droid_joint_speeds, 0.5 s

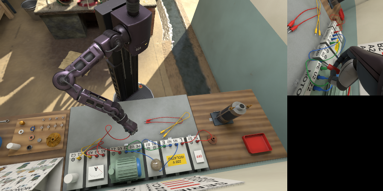R joints 17 86 -48 115 33 -28 13, 434 -370 178, 29 -37 -88, 79 62 0, 2, tips 15 27 90, 16 45 92, 5 38 52, -9 36 47, -18 35 43. Torso joints 788. Base. Camera 598 -461 1026, -31 33 -89, 68 73 3

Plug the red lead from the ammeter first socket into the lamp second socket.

[0.04, -0.97, 0.14, -0.58, -1.33, -0.26, -0.16, 1.00, 0.000, 0.000, 0.000, 0.000, 0.000, 0.000, 0.000, 0.000, 0.000, 0.000, 0.000, 0.000, 0.000, 0.000, 0.000, 0.000, 0.000, 0.000, 0.000]
